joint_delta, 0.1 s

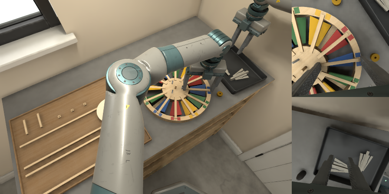R joints 104 45 -112 68 -76 83 -88, 719 -442 960, 0 0 -100, -95 -30 0, 40. L joints 95 -12 -102 66 99 -80 -125, 594 -202 903, 0 0 -100, -37 -93 0, 112. Torso joints 674. Base. Camera 248 128 1549, 49 -12 -86, -28 -96 -3

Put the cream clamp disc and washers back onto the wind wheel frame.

L523499502500522492497500 B500500500
